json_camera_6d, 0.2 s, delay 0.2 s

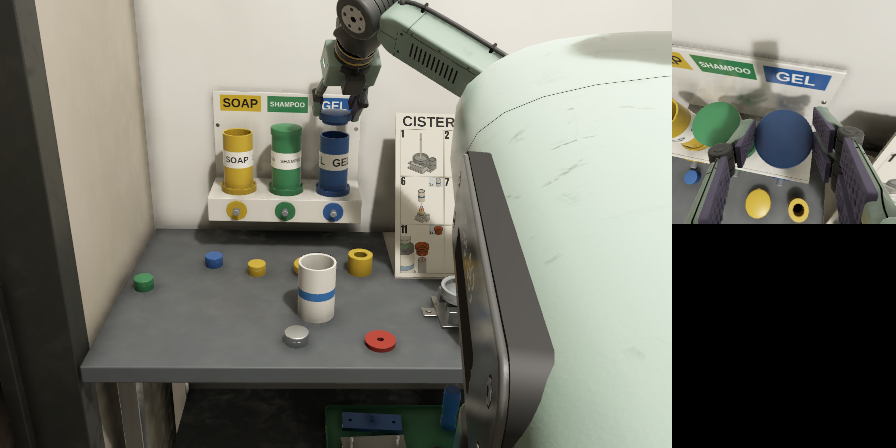R 0 -208 1041, -18 39 90, 97 -6 22, 55. Camera 518, 4 -91 -41
{"arm": {"position": [0.000, -0.208, 1.041], "rotation": [-0.136, -0.921, 0.366, 0.973, -0.055, 0.222], "gripper": 0.055}}

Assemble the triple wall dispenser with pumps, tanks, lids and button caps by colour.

{"arm": {"position": [0.001, -0.201, 1.055], "rotation": [-0.128, -0.924, 0.359, 0.975, -0.051, 0.215], "gripper": 0.043}}
